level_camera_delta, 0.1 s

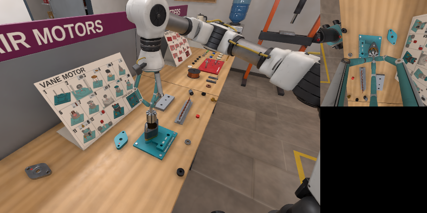R -22 334 451, 0 100 1, -60 0 80, 6, tips 0 -9 198, 8 5 199, -8 5 199. Base. Camera 1377, 2 61 79, 100 -4 0

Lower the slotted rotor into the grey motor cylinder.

R500511500500500500511t500517493i476487488m525486487 B500500500
